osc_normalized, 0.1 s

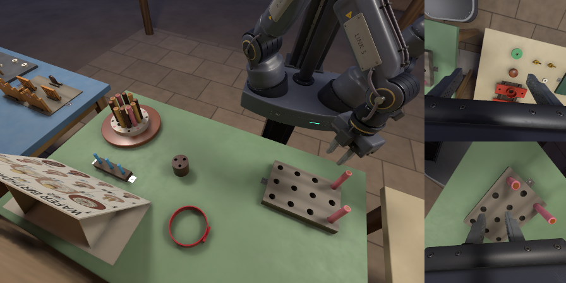R 380 89 180, 0 -1 -100, 79 62 0, 32. L 330 439 264, 0 0 -100, 0 100 0, 110. Base. Camera 813 -168 659, -61 -16 -78, -28 96 3

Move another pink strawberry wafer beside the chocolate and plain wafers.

[0.012, 0.117, -0.043, 0.000, 0.000, 0.000, 0.41, 0.000, 0.000, 0.000, 0.000, 0.000, 0.000, -1.00, 0.000, 0.000, 0.000]
